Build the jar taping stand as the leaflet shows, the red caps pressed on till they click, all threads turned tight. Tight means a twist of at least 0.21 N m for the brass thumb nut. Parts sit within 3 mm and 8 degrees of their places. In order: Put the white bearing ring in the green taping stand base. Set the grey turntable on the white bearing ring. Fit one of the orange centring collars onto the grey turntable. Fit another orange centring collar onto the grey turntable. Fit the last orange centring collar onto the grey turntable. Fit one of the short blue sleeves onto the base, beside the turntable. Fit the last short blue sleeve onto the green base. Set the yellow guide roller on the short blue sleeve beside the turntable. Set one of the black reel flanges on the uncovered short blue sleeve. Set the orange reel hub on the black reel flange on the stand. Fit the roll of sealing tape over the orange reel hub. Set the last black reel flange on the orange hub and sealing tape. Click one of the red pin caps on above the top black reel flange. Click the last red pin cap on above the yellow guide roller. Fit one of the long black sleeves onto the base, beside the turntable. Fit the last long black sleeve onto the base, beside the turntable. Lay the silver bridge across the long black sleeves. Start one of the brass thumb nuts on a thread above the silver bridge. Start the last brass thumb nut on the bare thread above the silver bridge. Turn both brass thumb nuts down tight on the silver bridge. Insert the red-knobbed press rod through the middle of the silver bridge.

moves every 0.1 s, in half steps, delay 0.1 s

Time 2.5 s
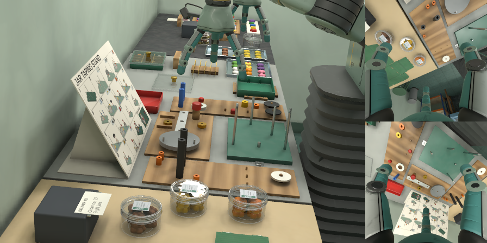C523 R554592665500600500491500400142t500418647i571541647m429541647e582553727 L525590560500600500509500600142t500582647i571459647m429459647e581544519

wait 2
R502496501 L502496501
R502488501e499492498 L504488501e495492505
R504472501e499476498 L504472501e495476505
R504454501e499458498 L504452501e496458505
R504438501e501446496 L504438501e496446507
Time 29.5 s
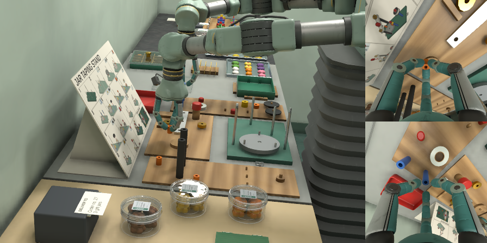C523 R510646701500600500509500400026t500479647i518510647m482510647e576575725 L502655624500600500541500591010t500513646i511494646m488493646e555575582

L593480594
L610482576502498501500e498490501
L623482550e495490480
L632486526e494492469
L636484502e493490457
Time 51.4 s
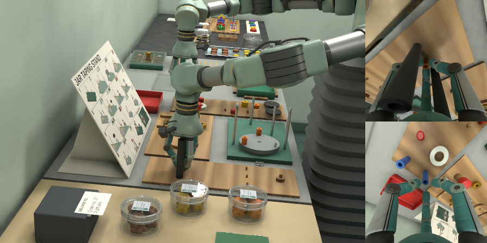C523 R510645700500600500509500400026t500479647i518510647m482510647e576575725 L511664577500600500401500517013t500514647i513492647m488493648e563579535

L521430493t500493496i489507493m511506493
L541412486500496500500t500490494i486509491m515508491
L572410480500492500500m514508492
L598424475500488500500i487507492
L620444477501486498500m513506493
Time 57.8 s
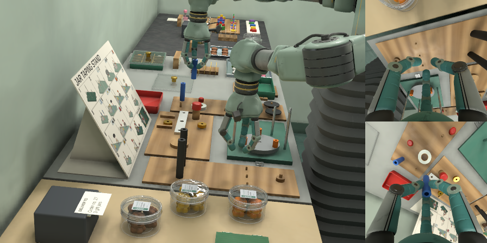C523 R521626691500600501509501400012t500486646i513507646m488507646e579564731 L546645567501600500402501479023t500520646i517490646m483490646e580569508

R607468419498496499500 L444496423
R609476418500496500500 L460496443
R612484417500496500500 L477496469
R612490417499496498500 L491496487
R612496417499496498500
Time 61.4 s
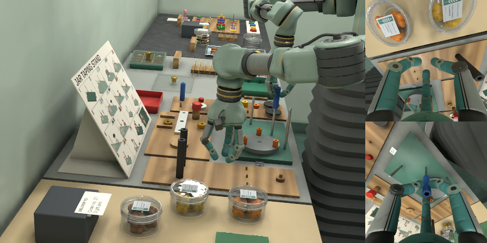C523 R582632644500600500516500401012t500486646i513507646m488507646e571577713 L536644552500600500402500479024t500520646i517490646m483490646e584568504

hold
hold
R504516501
R504536501
R503556503
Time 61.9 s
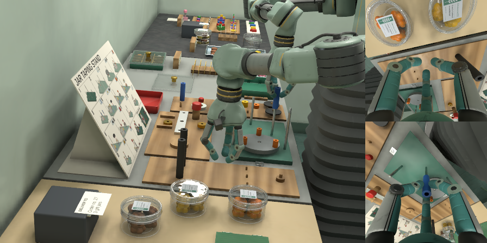C523 R582633644500600500516500401012t500486646i513507646m488508646e571578713 L536644552500600500402500479024t500520646i517490646m483490646e584568504

R501566502
R501574502
R502574501
R501562502
R501550502
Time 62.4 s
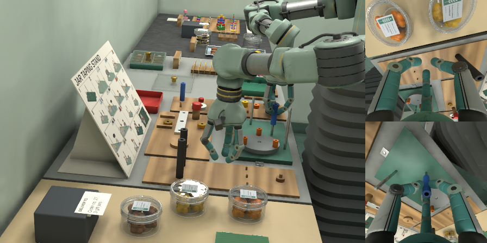C523 R582648644500600500516500401012t500486646i513507646m488507646e574588713 L536644553500600500402500479024t500520646i517490646m483490646e584568504

R501534502
R502522501t500505498i491496496m507497497
R502510501500502500500t500502500i497499499m502499499
Rt500499500i501500500m499500500
Rt500498500i502501500m498501500
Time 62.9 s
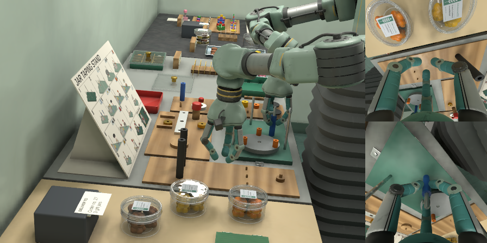C523 R582656644500600500516500401013t500486646i513507646m488507646e576593713 L536644553500600500402500479024t500520646i517490646m483490646e584568504

R503496503500502500500t500497500i503501500m497502500
R503480503t500496500i503502500m497502500
R501456502m497502500
R502424501t500497500m497502500
R499398502i501501500m498501500
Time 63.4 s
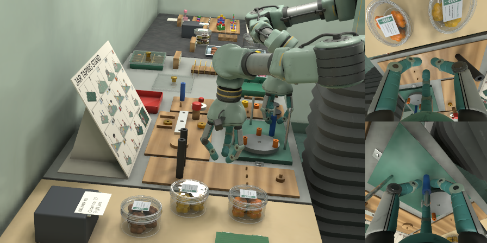C523 R582653644500600500515500401022t500481646i517509647m484510647e575592713 L536645552500600500402500479024t500520646i517490646m483490646e584568504

R487384517500498500500i501501500
R470386535t500499500
R446410560500496500500
R426438579500496500500
R414468595500494500500
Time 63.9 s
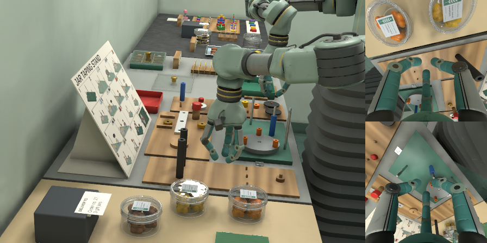C523 R577631649500600500516500401025t500479646i518510647m482511647e573576719 L536645552500600500402500479024t500520646i517490646m483490646e584568504

R409486599500494500500
R409502599500494500500
R407510599
R407518599501494502500
R409522599501494502500
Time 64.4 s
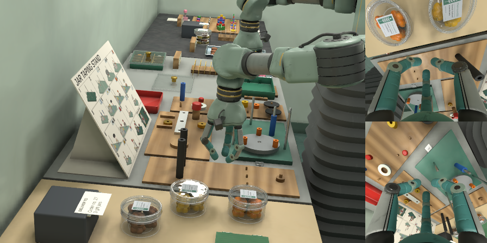C523 R557628670501600500520500402026t500479646i518510647m482511647e583568735 L536644553500600500402500479024t500520646i517490646m483490646e584568504

R411526598501494502500
R410528596499494502500
R410532596500494500500
R412534596500494500500
R412538594501494502500
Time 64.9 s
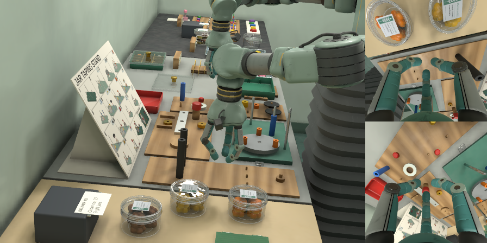C523 R536634691501600500524499403026t500479646i518510647m482511647e587569740 L536644553500600500402500479024t500520646i517490646m483490646e584568504

R413538592501494502500
R416538589
R423536583501496502500
R438530566501496502500
R456522548
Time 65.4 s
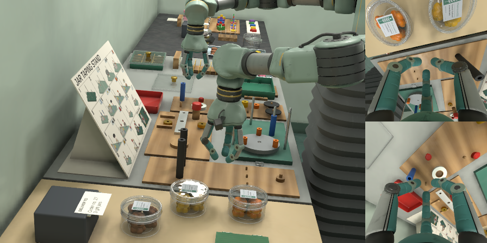C523 R517643712501600500528500404026t500479646i518510647m482511647e583572735 L536644553500600500402500479024t500520646i517490646m483490646e584568504

R476510527
hold
hold
R502498501
hold
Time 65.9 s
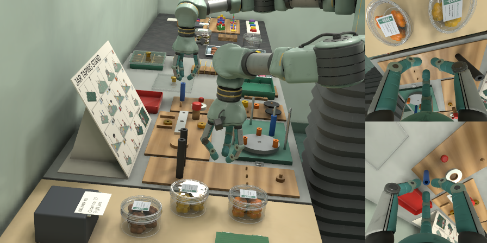C523 R511646718500600500529500404026t500479646i518510647m482511647e580574730 L536644553500600500402500479024t500520646i517490646m483490646e584567504

hold
R504516499
R504534499
R504548499
R504548499
R504536499
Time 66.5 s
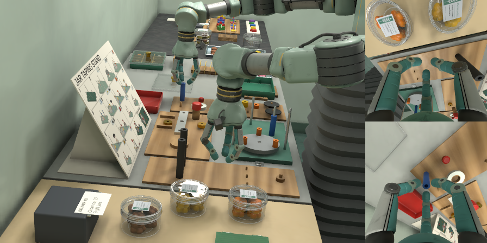C523 R511651718500600500529500404026t500479646i518510647m482511647e579577729 L536644553500600500402500479024t500520646i517490646m483490646e584568504

R504524499t500504500i496498500m503498500
Rt500505500m504497500
R504502499500502500500i496498500m504497500
R502498501t500505500i495497500m504497500
R502494501t500505500m505498500
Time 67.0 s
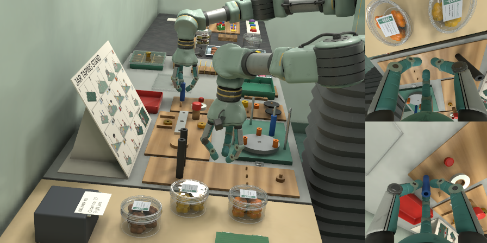C523 R511657718500600500529500404018t500483646i515509647m485508647e579580727 L536644553500600500402500479024t500520646i517490646m483490646e584568504

R504480501t500501500i498499500m502499500
R504460501t500503498i495497497m506497497
R504430501t500507495i489494493m510493493
R507404496t500511494i486492491m514492491
R525394478498496499500m513492492
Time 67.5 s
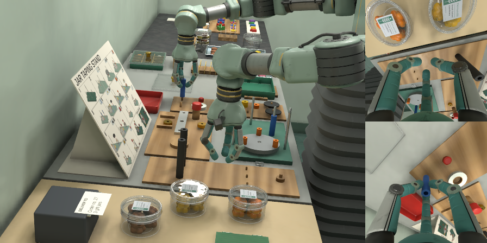C523 R511651718500600501528500404013t500485646i512507647m488507647e579577729 L536644553500600500402500479024t500520646i517490646m483490646e584568504

R547398459498490499500i488493493m512493493
R571416438500486500500
R584434428500482500500
R592452420500480500500
R594462414499480498500
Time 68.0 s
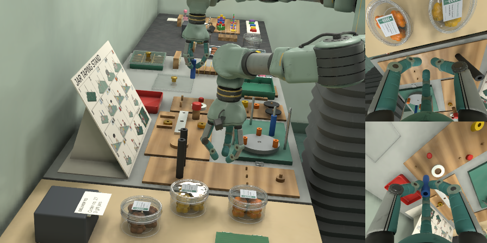C523 R521631709499600500535501406012t500485646i512507646m488507646e585565738 L536644553500600500402500479024t500520646i517490646m483490646e584568504

R597470412499480498500
R597474412499480498500
R597480412500478500500
R597482410500478500500
R598486408498478499500i489492493m511492493
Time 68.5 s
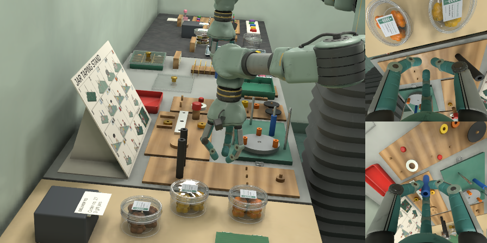C523 R541625690500600500550501413012t500485646i512507646m488507646e588562742 L536644553500600500402500479024t500520646i517490646m483490646e584568504

R597488410499480498500
R594492416499480498500
R585492424501482498500
R571494438498484499500
R551496456498490499500
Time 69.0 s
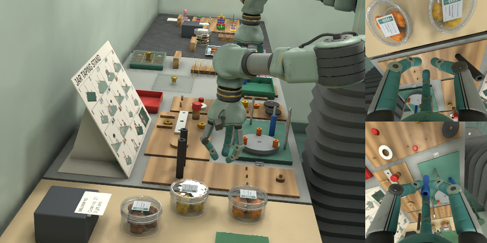C523 R562623670500600500563501422012t500485646i512507646m488506646e583562737 L536644553500600500402500479024t500520646i517490646m483490646e584568504

R532498475498494499500
hold
hold
hold
R502514501
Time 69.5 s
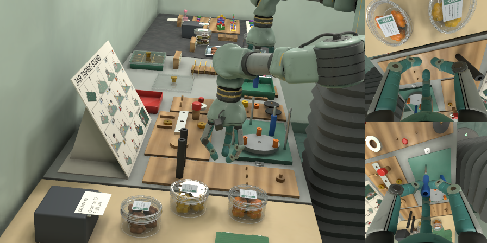C523 R568623664500600500567500425012t500485646i512507646m488506646e581563733 L536644553500600500402500479024t500520646i517490646m483490646e584568504

R500532500501500498500
R502542501
R501538502i490491494m511492493
R501528502
R501518502499500502500
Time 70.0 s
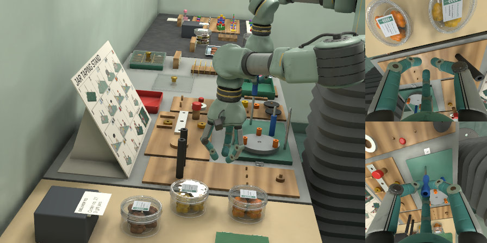C523 R568630664501600500567499425012t500485646i512506646m488506646e581567733 L536645553500600500402500479024t500520646i517490646m483490646e584568504

R502510501
R504508501
hold
hold
hold
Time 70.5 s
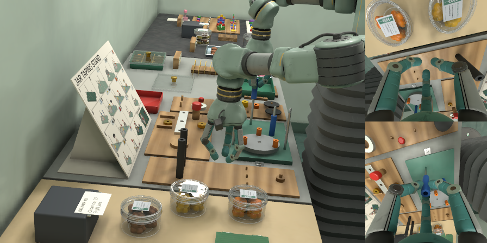C523 R568632664500600500567500425012t500485646i512506646m488506646e581570733 L536644553500600500402500479024t500520646i517490646m483490646e584568504

hold
R502516501
R502536501
R502556501i489492493m510491494
R502566501e502536494
R504572501
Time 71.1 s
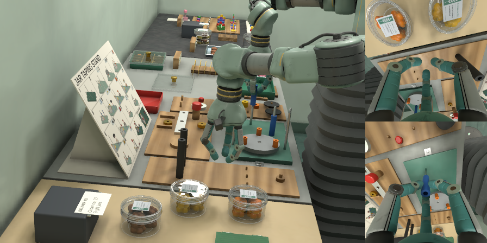C523 R568639664500600500567500425012t500485646i512506646m488506646e581573732 L536644553500600500402500479024t500520646i517490646m483490646e584568504

R504572501
R504562501
R504552501
R502536501
R502522501t500508496i492494495m508494495
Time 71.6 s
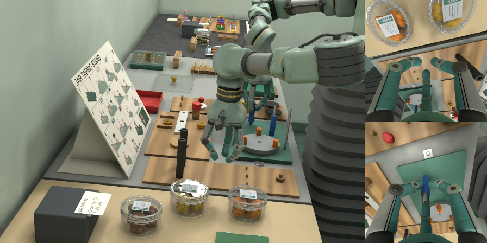C523 R568654664500600500567500425012t500485646i512506646m488506646e582582731 L536644553500600500402500479024t500520646i517490646m483490646e584568504

R502508501500502500500t500503499i497498499m503498499
Rt500499500i501500500m499500500
Rt500498500i502501500m498501500
R501498502500502500500t500497500i503501500m497501500
R501484502t500496500i503502500m497502500
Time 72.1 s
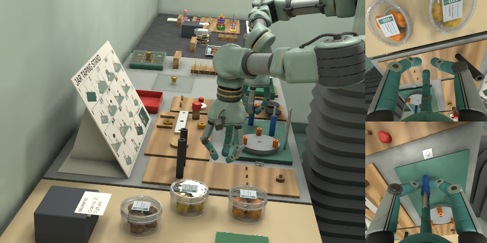C523 R568656663500600500566500425016t500483646i514507646m486507646e582584731 L536644552500600500402500479024t500520646i517490646m483490646e584568504

R501464502
R495438509500498500500i503502500m497502500
R488420520500494500500m498502500
R474420543500486500500
R461436568500478500500t500497500i503502500m497503500
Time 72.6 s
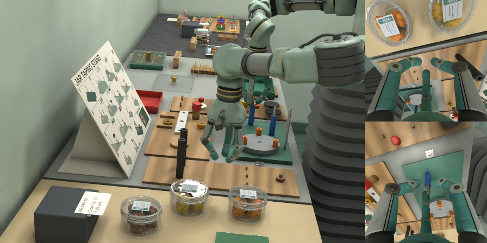C523 R567645666500600500567500426024t500479646i518510646m482509646e582578733 L536644553500600500402500479024t500520646i517490646m483490646e584568504

R456468592500472500500
R463498606500468500500t500497500
R478524612500466500500
R494542612499466502500i501501500
R514552608499466502500
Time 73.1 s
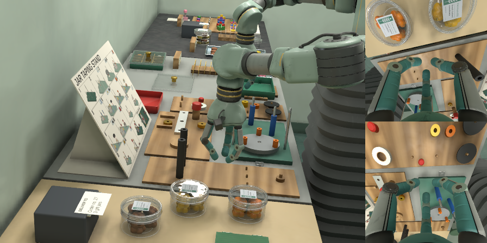C523 R559642686501600500582499443031t500476646i520511646m480512646e591570745 L536644553500600500402500479024t500520646i517490646m483490646e584568504

R530558602500468500500
R540556590500472500500
R543552578502476501500
R540540559501482502500
R532530542500486500500
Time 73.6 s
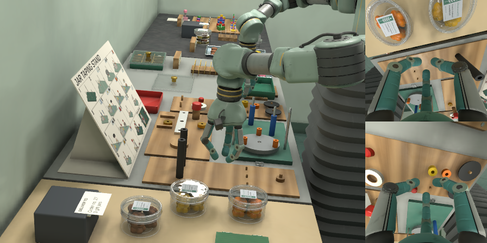C523 R565655707500600500593500462032t500476646i521512646m480512646e607573757 L536644553500600500402500479024t500520646i517490646m483490646e584568504

R519516522
hold
R504500501
hold
hold
R502510499
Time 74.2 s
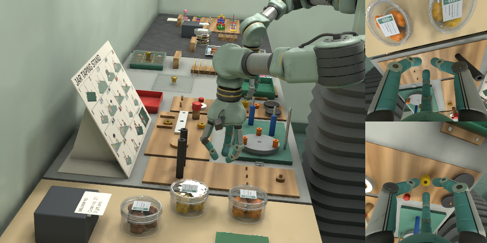C523 R568658711501600500594499466032t500476646i521512646m480512646e613574760 L536644553500600500402500479024t500520646i517490646m483490646e584568504

R502522499
R502532499e486512490
R502530499
R502522499
R502514499t500504500i497498500m503498500
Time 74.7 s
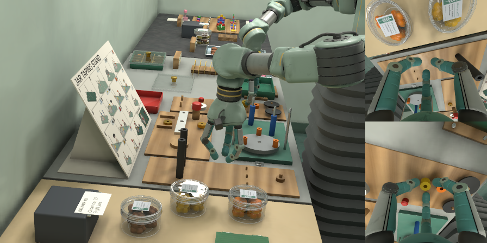C523 R568663711501600500594499466032t500476646i521512646m480512646e611576759 L536644553500600500402500479024t500520646i517490646m483490646e584568504

R502506501501502502500i496498500m504498500
R502502501t500504500m504498500
Rt500504500i496498500m504498500
R503496497t500504500i496498500m504497500
R504486486t500504500i496498500m504497500
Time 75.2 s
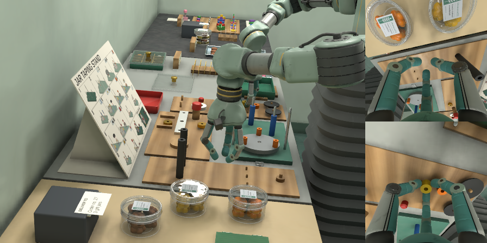C523 R568665711500600500594500466022t500481646i517510646m484510647e611577758 L536644553500600500402500479024t500520646i517490646m483490646e584568504

R508472471t500501499i499499499m501499499
R513456445t500505498i494496497m506496497
R519444422500498500500t500509496i489494494m512493493
R522436402500496500500t500511495i487493493m514492492
R526434391
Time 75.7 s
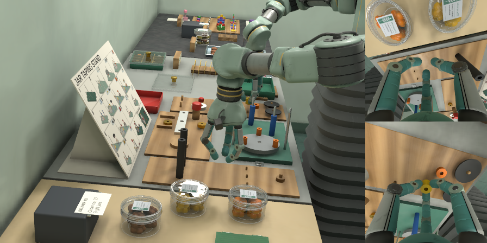C523 R571658700500600500594501466018t500483646i515508646m485509646e608575757 L536644553500600500402500479024t500520646i517490646m483490646e584568504

R527434385501496498500
R527436385501496498500
R528436383500494500500e413482424
R528438383e412482412
R528440383498496499500e415478402
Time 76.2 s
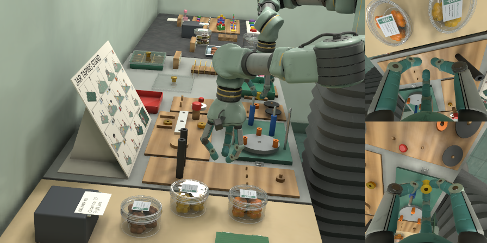C523 R576644675500600501595501469018t500483646i515508646m486509646e591573744 L536644553500600500402500479024t500520646i517490646m483490646e584568504

R530442384499496498500e419482393
R529448388498496499500
R527454395500496500500
R521468415500496500500
R517480438
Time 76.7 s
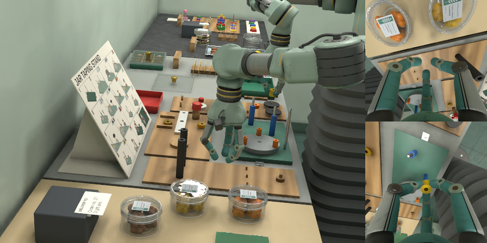C523 R581632650500600501596501472018t500483646i515508646m486509646e574568721 L536645552500600500402500479024t500520646i517490646m483490646e584568504

R511492466
hold
hold
hold
hold
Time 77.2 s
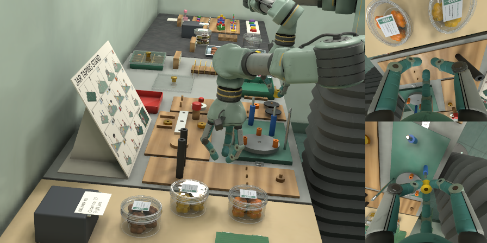C523 R583631644500600501596500473018t500483646i515508646m486509646e569568712 L536644553500600500402500479024t500520646i517490646m483490646e584568504

R499516502
R499532502
R499540504
R501536504
R501526502i487495494m513491493
